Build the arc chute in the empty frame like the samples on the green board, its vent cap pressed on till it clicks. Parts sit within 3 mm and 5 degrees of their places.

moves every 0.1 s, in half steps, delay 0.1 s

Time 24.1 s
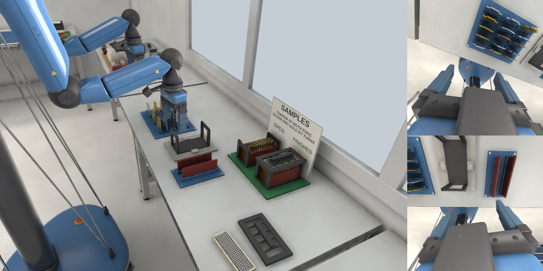C533 R476626468500600500559500420094e404581437 L427611556500600500559500420094e356577529

hold
B502496498
B505487492
B510474485
B515462478
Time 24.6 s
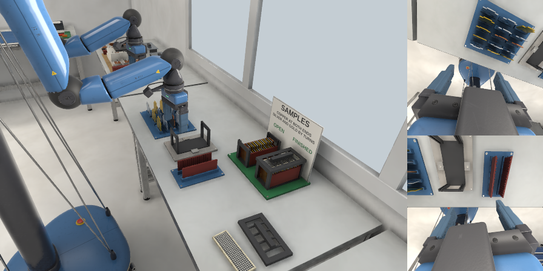C533 R479625464501600500558499419094e406581435 L430611553501600500558499419094e358577527

L512500490 B520452472
B522446468
B522443467
B521444467
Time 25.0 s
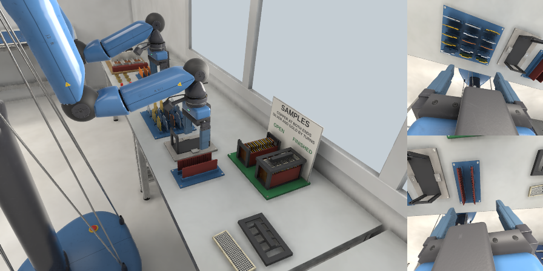C533 R499626439500600500551500414094e421581418 L459611532500600500551500414094e381577514

B520448469
B517455473
B514465478
B510476485
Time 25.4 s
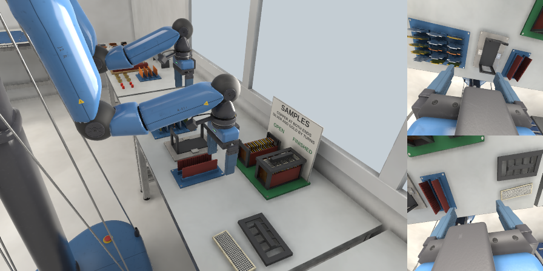C533 R517626409500600500542500409094e440581394 L486611505500600500542500409094e411577494

B505489493
hold
hold
hold
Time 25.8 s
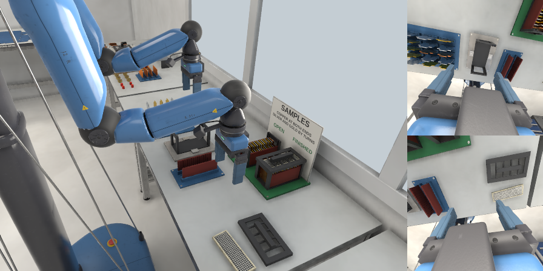C533 R520626406500600500541500409094e442581391 L490611502500600500541500409094e414577491

hold
hold
hold
hold
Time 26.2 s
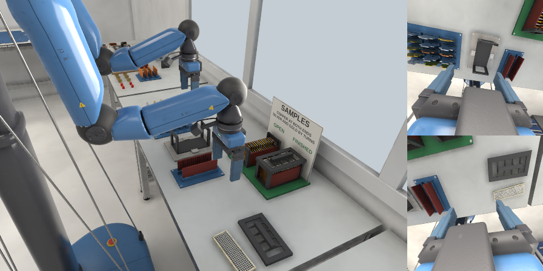C533 R519626406500600500541500409094e441581391 L489611503500600500541500409094e414577492

hold
hold
R490500516500500500460 L489502512500508500460
R484506529500500500460 L485508521500518500460
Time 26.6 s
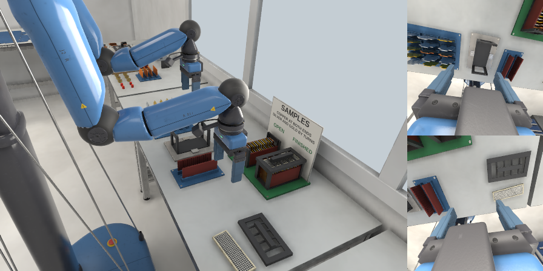C533 R519626407500600500541500409094e442581391 L489611503500600500540500408094e414577491

R475514550500500500460 L479514530500528500460
R467518571 L476518538500534500500
R458520583500498500460 L471520541500536500460
R456520587500498500460 L471518543500536500460
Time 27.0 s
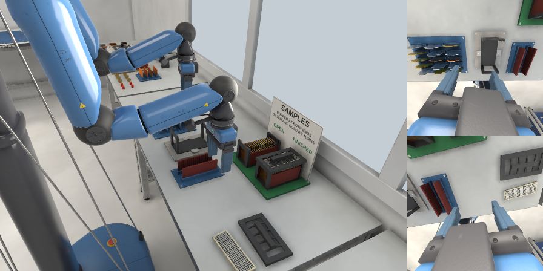C533 R513629419500600500541500409068e439581392 L484615510500600500519500402066e410578493

R456520587500500500463 L470518545500536500460
R457520587 L471518543500536500472
R457522587502500500500 L471518541500536500500
R460522586 L471518541500538500500
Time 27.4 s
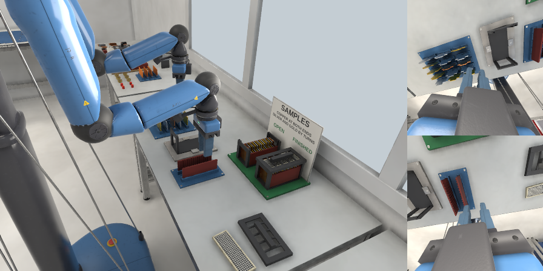C533 R503634439500600499542499409024e437581394 L478619520500600499492499400016e405579494

R461530578 L473518543502538500500
R465540568502498500500 L473520543502536498500
R478554547 L471520541500536500500
R489564522 L471518541500538500500
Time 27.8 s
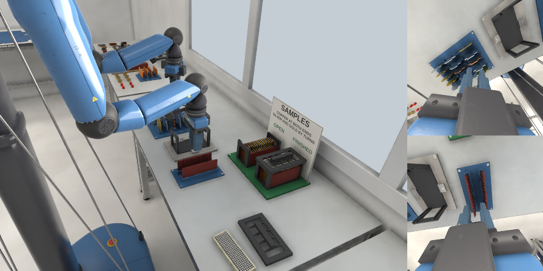C533 R495643456500600499542499409024e438581399 L471624530500600499461499408016e401580496

R496564507 L471518541500538500500
R500556502 L471518541502536500500
R500544500 L471518541502536500500
R500530498 L471518543500538500500
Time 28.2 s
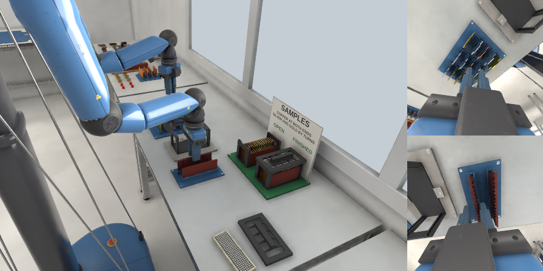C533 R494655457500600500542500409024e439581401 L465627539500600500440500420016e399580496

R500514498 L471518543500538500500
L473518543500536500500
L471518541502536500500
L473518539502536500500
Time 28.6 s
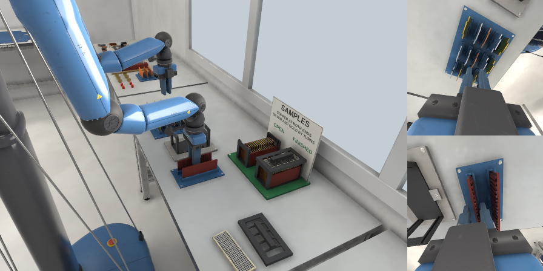C533 R495658456500600500542500409024e440580401 L459631548500600499420500440016e397580498

R500500500 L477516532500530500500
L483510525500522500500
L491504514
hold
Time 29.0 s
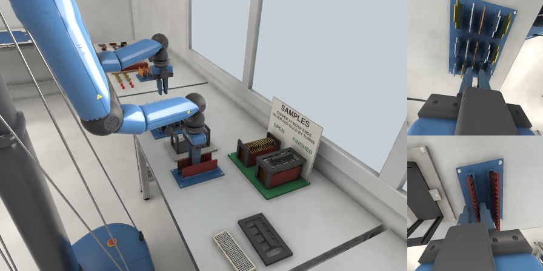C533 R495658456500600500542500409024e440580401 L455635554500600499409500458016e397580500

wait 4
L500498498
hold
hold
hold
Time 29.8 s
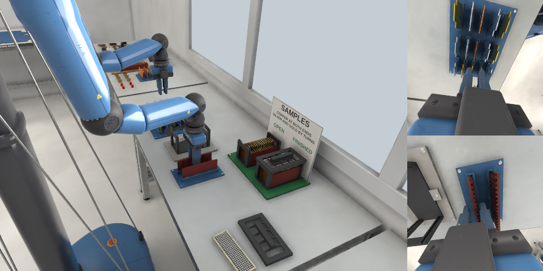C533 R495658456500600500542500409024e440580401 L455634554500600500409500458016e397580500

R500500500500500500476
L500500500
hold
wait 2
R498498502
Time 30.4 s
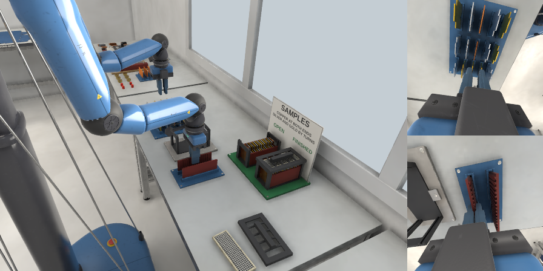C533 R495658456500600500542500409006e440580401 L455634554500600500409500458016e397580500

R498488502
R500474502
R499448504
R499418504
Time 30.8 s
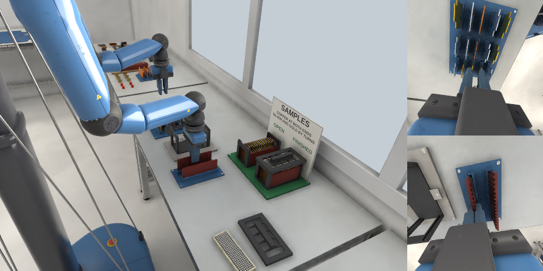C533 R495655456500600500542499409006e439581401 L455634554500600500409500458016e397580500

R495406515
R490412537
R487434565
R484464589
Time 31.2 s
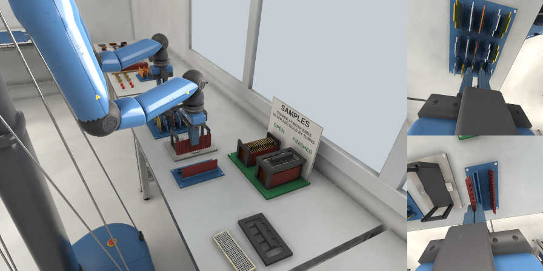C533 R494637460501600500542500409006e439580401 L455634554500600500409500457016e397580500

R481488602 L500500500500502500500
R478496606
R477498601500502500500 L500500500
R477498599
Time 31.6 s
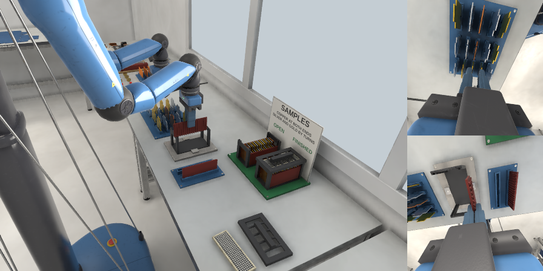C533 R490633481500600499542499409006e445576415 L455634554500600500409500458016e397580500

R483502582
R489508553
R495510525
R498506508
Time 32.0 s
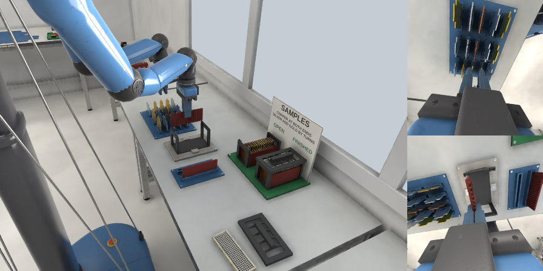C533 R486634500500600499542499409006e449570429 L455634555500600500409500458016e397580500

hold
hold
hold
hold
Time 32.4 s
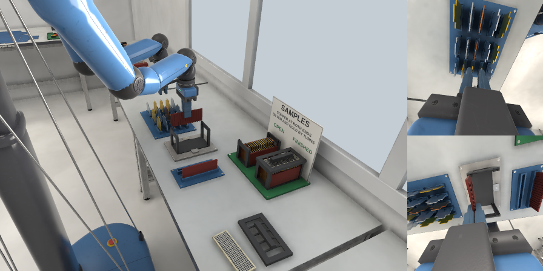C533 R486634500500600500542500409006e449570429 L455634554500600500409500458016e397580500

hold
hold
R500498498
hold
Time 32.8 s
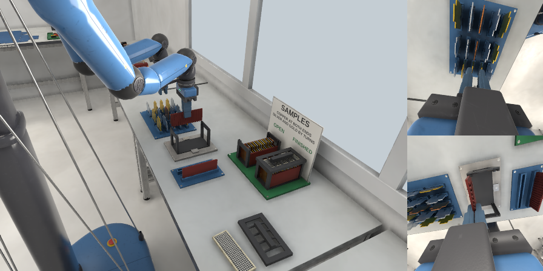C533 R486634500500600500542499409006e449570429 L455634554500600500409500458016e397580500

hold
hold
R500502500
R500506500
R500510500
